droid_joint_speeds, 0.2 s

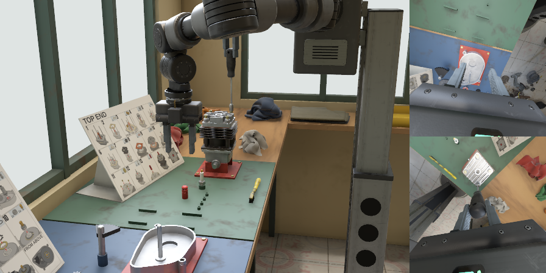R joints 125 17 -108 130 -63 23 -36, 381 -121 1239, -3 -2 -100, 86 -52 -1, 32. L joints 96 71 -111 119 -76 -6 -130, 387 454 1062, 0 -1 -100, -100 -4 0, 52. Torso joints 917. Base. Camera 6 1567 1435, 26 -92 -28, -96 -27 -1

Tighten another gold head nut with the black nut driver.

[0.02, 0.00, 0.01, -0.01, -0.01, 0.03, -0.01, 1.00, 0.00, 0.00, 0.00, 0.00, 0.00, 0.00, 0.00, 0.53, 0.000, 0.000, 0.000, 0.00]
